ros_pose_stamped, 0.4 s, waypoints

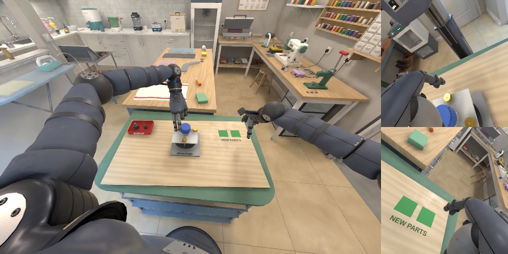R 666 -68 162, 0 0 -100, 97 26 0, 96, tips 15 -12 123, 24 105 124, 6 106 125, -10 40 66, -22 39 60. L 530 273 212, 1 1 -100, 83 56 1, 96, tips 15 12 123, 23 -104 125, 6 -107 125, -10 -41 64, -22 -40 58. Base. Head 22 46. Camera 125 31 646, 65 26 -72, 38 -93 0
right_pose: {position: {x: 0.6662, y: -0.0684, z: 0.1624}, orientation: {x: -0.609, y: -0.793, z: 0.002, w: 0.001}}
right_gripper: {position: 0.0960}
right_thumb: {thumb_x: 0.0150, thumb_y: -0.0120, thumb_z: 0.1230}
right_index: {index_x: 0.0241, index_y: 0.1053, index_z: 0.1241}
right_middle: {middle_x: 0.0064, middle_y: 0.1062, middle_z: 0.1252}
right_ring: {ring_x: -0.0098, ring_y: 0.0405, ring_z: 0.0660}
right_little: {little_x: -0.0217, little_y: 0.0387, little_z: 0.0598}
left_pose: {position: {x: 0.5304, y: 0.2725, z: 0.2121}, orientation: {x: 0.471, y: 0.882, z: 0.004, w: 0.001}}
left_gripper: {position: 0.0960}
left_thumb: {thumb_x: 0.0148, thumb_y: 0.0120, thumb_z: 0.1230}
left_index: {index_x: 0.0234, index_y: -0.1043, index_z: 0.1248}
left_middle: {middle_x: 0.0058, middle_y: -0.1066, middle_z: 0.1251}
left_ring: {ring_x: -0.0103, ring_y: -0.0414, ring_z: 0.0640}
left_little: {little_x: -0.0219, little_y: -0.0399, little_z: 0.0581}
base: {forward: 0.0000, left: 0.0000, turn_left: 0.000}
head: {pan: 0.385, tilt: 0.799}

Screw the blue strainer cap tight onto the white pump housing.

right_pose: {position: {x: 0.6659, y: -0.0688, z: 0.1631}, orientation: {x: -0.610, y: -0.793, z: 0.001, w: 0.001}}
right_thumb: {thumb_x: 0.0150, thumb_y: -0.0121, thumb_z: 0.1234}
right_index: {index_x: 0.0240, index_y: 0.1058, index_z: 0.1250}
right_middle: {middle_x: 0.0063, middle_y: 0.1064, middle_z: 0.1258}
right_ring: {ring_x: -0.0098, ring_y: 0.0406, ring_z: 0.0654}
right_little: {little_x: -0.0215, little_y: 0.0386, little_z: 0.0598}
left_pose: {position: {x: 0.5079, y: 0.3100, z: 0.2224}, orientation: {x: 0.077, y: 0.997, z: 0.002, w: 0.001}}
left_thumb: {thumb_x: 0.0146, thumb_y: 0.0119, thumb_z: 0.1231}
left_index: {index_x: 0.0235, index_y: -0.1059, index_z: 0.1246}
left_middle: {middle_x: 0.0058, middle_y: -0.1066, middle_z: 0.1252}
left_ring: {ring_x: -0.0103, ring_y: -0.0403, ring_z: 0.0655}
left_little: {little_x: -0.0214, little_y: -0.0388, little_z: 0.0597}
